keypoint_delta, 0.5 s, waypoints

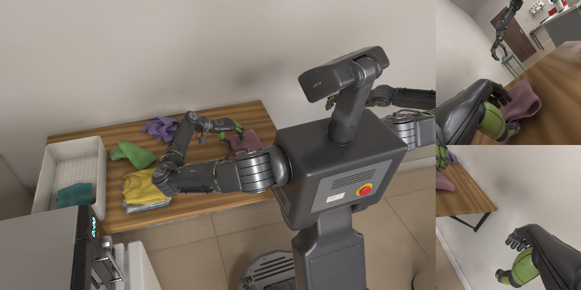R 467 865 1048, -17 96 20, -62 -26 74, 52, tips 15 13 124, 21 80 125, 4 80 125, -13 81 122, -28 83 109. L 39 925 955, 41 91 10, -88 42 -21, 43, tips 15 -18 124, 20 -76 125, 4 -75 125, -13 -75 122, -28 -76 110. Base. Camera 1863, -2 71 71, 100 3 0

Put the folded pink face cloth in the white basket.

R500500500503501496497499503t500500500i500500500m500500500r500500500l499500501 L494488497473505494485513497t500500500i500500500m500499500r501498500l500497500 B500500500
